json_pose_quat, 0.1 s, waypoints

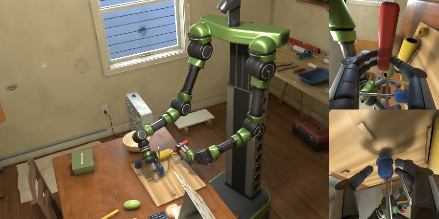R 585 -116 833, -33 22 -92, -63 -78 4, 48, tips 0 -33 145, 12 32 147, -12 31 146. L 426 -105 894, 2 -100 3, 0 -3 -100, 23, tips 0 20 144, 12 -20 146, -12 -20 146. Base. Camera 1495 1147 2166, -54 -67 -51, -75 66 -8
{"right": {"position": [0.585, -0.116, 0.833], "rotation": [0.048, -0.922, 0.330, 0.198], "gripper": 0.048, "thumb": [0.000, -0.033, 0.145], "index": [0.012, 0.032, 0.147], "middle": [-0.012, 0.031, 0.146]}, "left": {"position": [0.426, -0.105, 0.894], "rotation": [0.009, -0.008, 0.695, -0.719], "gripper": 0.023, "thumb": [0.000, 0.020, 0.144], "index": [0.012, -0.020, 0.146], "middle": [-0.012, -0.020, 0.146]}, "base": [0.000, 0.000, 0.000]}

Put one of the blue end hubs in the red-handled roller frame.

{"right": {"position": [0.600, -0.150, 0.852], "gripper": 0.075, "thumb": [0.000, -0.046, 0.146], "index": [0.012, 0.046, 0.146], "middle": [-0.012, 0.045, 0.147]}, "left": {"position": [0.426, -0.105, 0.895], "gripper": 0.010, "thumb": [0.000, -0.006, 0.131], "index": [0.012, 0.003, 0.136], "middle": [-0.012, 0.004, 0.135]}}
